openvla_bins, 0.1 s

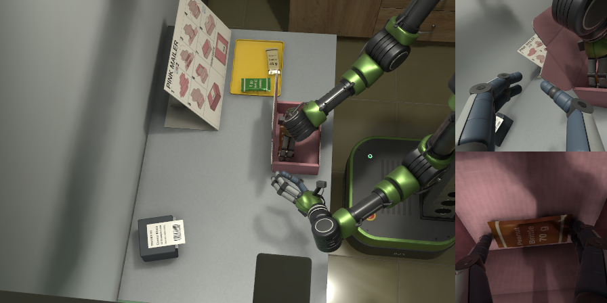R 198 -44 2006, -10 43 90, -10 89 -44, 126, tips 0 -75 145, 12 73 146, -12 73 146. L 158 74 1748, -68 -64 36, 57 -14 81, 29, tips 0 24 145, 12 -23 147, -12 -22 146. Base. Camera 1831, -6 -42 -91

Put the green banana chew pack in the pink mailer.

127 123 117 119 125 130 255 128 128 128 128 128 128 128 128 128 128 128 128 128 128 128 60 128 128 128 128 128 128 128 128 128 128 128 128
